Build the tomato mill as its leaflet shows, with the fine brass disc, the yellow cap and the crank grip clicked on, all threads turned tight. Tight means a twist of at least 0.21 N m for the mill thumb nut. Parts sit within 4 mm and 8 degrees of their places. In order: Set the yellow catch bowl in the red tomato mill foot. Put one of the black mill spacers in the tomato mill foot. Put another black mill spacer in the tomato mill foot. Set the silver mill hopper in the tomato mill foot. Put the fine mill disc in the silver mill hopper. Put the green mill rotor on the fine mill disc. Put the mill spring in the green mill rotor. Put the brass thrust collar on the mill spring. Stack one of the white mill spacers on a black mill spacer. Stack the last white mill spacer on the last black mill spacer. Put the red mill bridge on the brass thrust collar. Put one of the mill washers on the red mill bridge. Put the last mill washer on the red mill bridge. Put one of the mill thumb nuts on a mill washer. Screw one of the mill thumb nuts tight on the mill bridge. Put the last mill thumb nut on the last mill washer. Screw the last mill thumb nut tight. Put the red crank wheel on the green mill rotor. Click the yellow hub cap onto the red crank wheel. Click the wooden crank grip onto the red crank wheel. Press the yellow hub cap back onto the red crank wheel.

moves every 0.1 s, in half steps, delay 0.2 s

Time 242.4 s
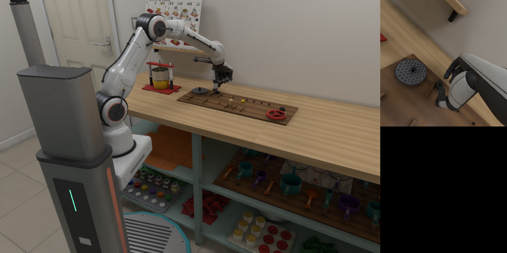C529 R539650635501600501536498593020t524538655i524595657m509562605r486557594l470556584e463546536

hold
hold
hold
R497498499
R496498500
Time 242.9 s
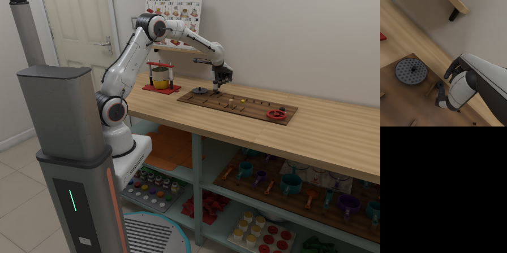C529 R539651636502600502536498593020t524538655i524595657m509562605r486557594l470556584e463546537

hold
hold
hold
R497510499500498500500
R498524501500496500500
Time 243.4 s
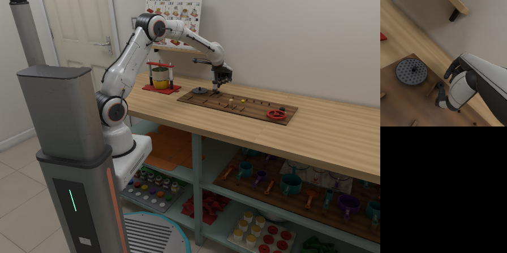C529 R538651636502600502536498593020t524538655i524595657m509562605r486557594l470556584e462546537

R498530501
R499526498
R498516496
hold
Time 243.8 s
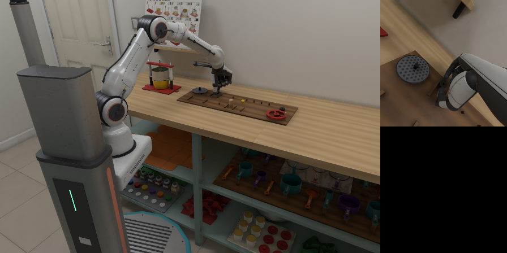C529 R538656636502600501534498594020t524538655i524595657m509562605r486557594l470556584e464547538

hold
Rt500503500i501497500
Rt500505500i501495500
hold
Rt500503500i500495500
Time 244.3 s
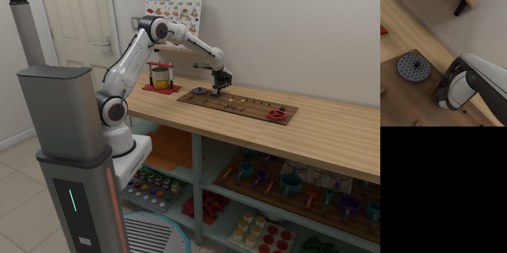C529 R538657636502600502534498594018t525539655i524594657m509562605r486557594l470556584e464548538

Ri500495500
Rt500502500i500495500
Rt500502500i501495500
Rt500500499i500499499
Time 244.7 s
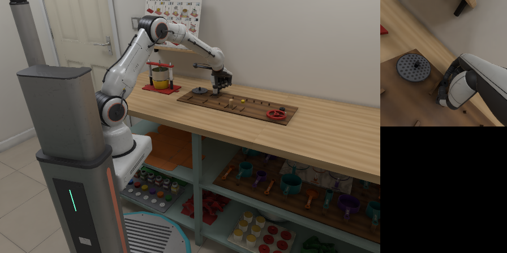C529 R538657636502600502534498594011t525543655i525588657m509562605r486557594l470556584e464548538

Rt500502498i500497498m500500497r500500497l500500498
Rt500504498i500496497m500500495r500500496l501500496
Ri501496498r500500496
Rt501505499i501495499m500500495r500500496l501501496
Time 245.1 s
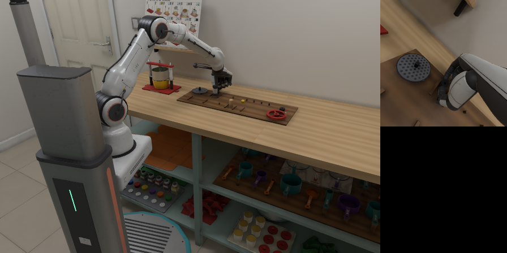C529 R538657636502600502534498594010t525543654i525587656m509562603r486557592l470556583e464548538

Ri501495499m500500496r500500496l501501496
Rm500500496r500500496
Rt501505499i501495498m500500496r500501496l500501497
R497494499m500500496r499501496l500501497
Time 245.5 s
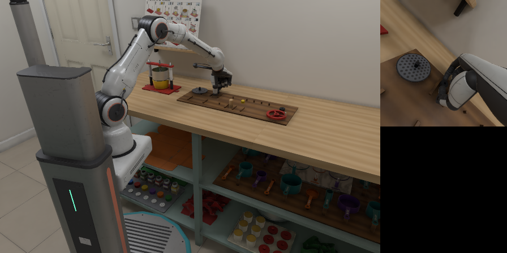C529 R538657636502600502534498594009t525543654i525586657m509562597r486557587l470557578e464548538

R496476500m500500496r499501496l500501497
R490452502t500505498m500500496r499501497l500501497
R471432512500498500500
R449424519500494500500m500501497r500502498l500501498
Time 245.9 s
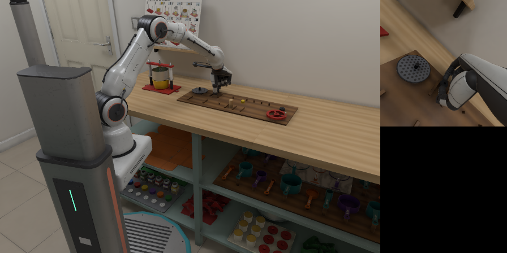C529 R538654636502600502534498594009t525544655i526586657m509562592r486558582l470558574e464547538

R431424527500492500500
R425430527500492500500
R416434531501492502500m500501500r499502499
R416440531499492503500
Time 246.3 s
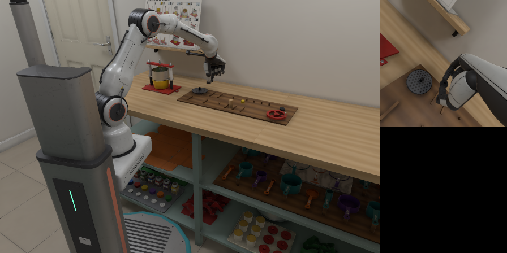C529 R526639641502600502530497595010t524544654i526586657m509563589r486559580l469559572e457541535

R413444530498490501500
R412448528500490500500
R408448530501490502500
R408452530501490502500
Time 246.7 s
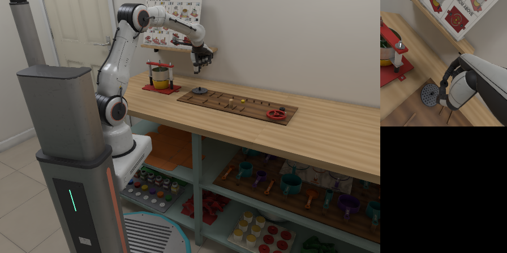C529 R508627648502600502524497597010t524544654i526586657m509564589r485561579l469559572e448536533

R406456529501490502500
R403460528501492502500
R407464526501492502500
R412470524499492503500
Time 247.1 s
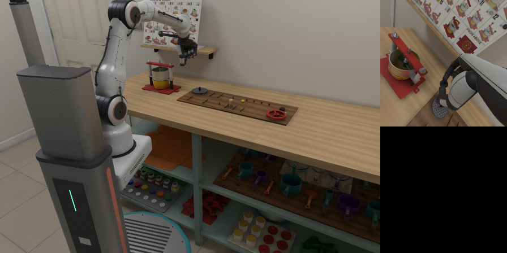C529 R488617655502600503518497598010t524544654i526586657m509564589r485561579l469559572e440533531

R433484515498492501500
R456496510
R478502505501498502500
R494500500
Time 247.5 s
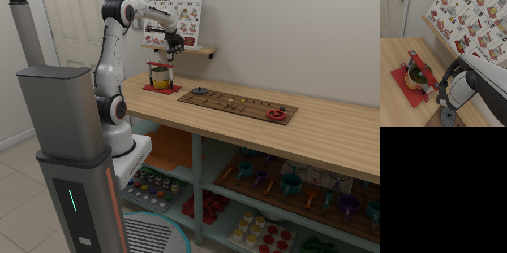C529 R471612659502600502512498599010t524544654i526586657m509564589r485561579l469559572e434531530

hold
hold
hold
hold
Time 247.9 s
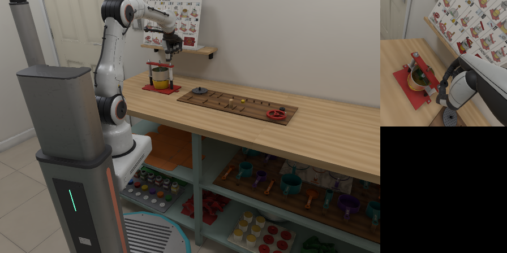C529 R470613660501600502512497599010t524544654i526586657m509564589r485561579l469559572e434531531

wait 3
R501498497
hold
hold
R501498497
Rt502505499
R501500497
R500504496
R500506496502498499500
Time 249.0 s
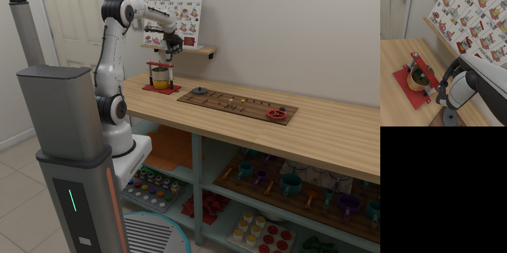C529 R470613660501600503512497599010t525544655i526586657m509564589r485561579l469559572e434531531

R500508496
R500508496
R499508498
R500508500
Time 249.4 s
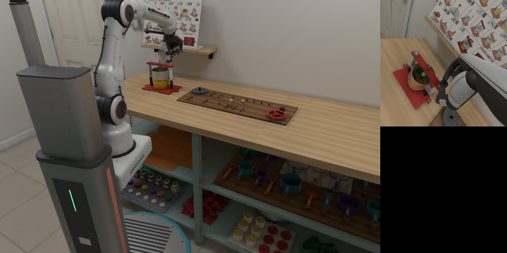C529 R470614659501600503511497599010t526544655i526586657m509564589r485561579l469559572e434531530

R499508498
R501512497
R501514497
R501514497
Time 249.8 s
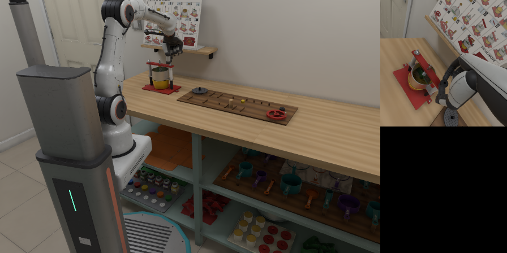C529 R470616660501600504511496599010t526544655i526586656m509564589r485561579l469559572e434531531

R498504496
hold
hold
R499498498
hold
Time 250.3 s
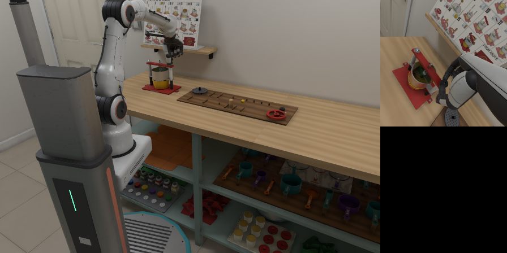C529 R471618660501600503511497599010t525544655i526587657m509564589r485561579l469559572e434531531

hold
hold
R499498498
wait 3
Rt500504498
Rt500502499i500497499r501500500l499500500
Rt500499500i500500501
Ri500501500
Rt500498500i500502500
Rt500498500i500502499
Rt501496500i500503499
Rt500496500i499506499m500498507r499497504l502498503
Rt499498500i499505500m500497510r499497509l501499504
Rm500497511r500497509l502497508
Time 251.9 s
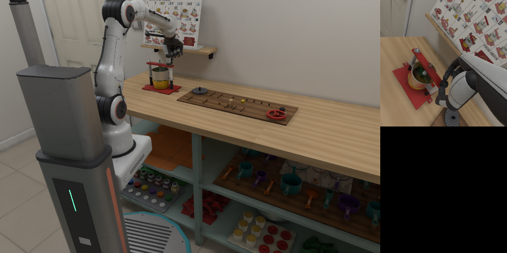C529 R470618660501600503511497599016t525540655i525590656m509564589r486561579l468559572e434532531

Rm500500509r500499504l501499504
Rm500501506r500500503l502497505
Rr500500503l501498504
R490498498m500500502r500501505
